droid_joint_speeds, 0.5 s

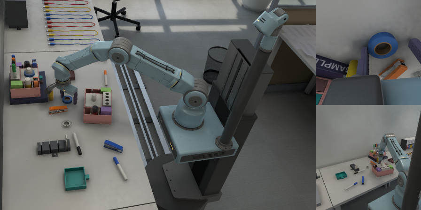R joints 24 63 -5 66 -10 60 89, 648 -287 19, 0 0 -100, -71 71 0, 71. Torso joints 476. Base. Camera 774 1123 1313, -32 -67 -67, -94 28 16

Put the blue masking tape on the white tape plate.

[0.00, 0.01, 0.00, 0.01, 0.01, -0.03, 0.01, 0.02, 0.000, 0.000, 0.000, 0.000]
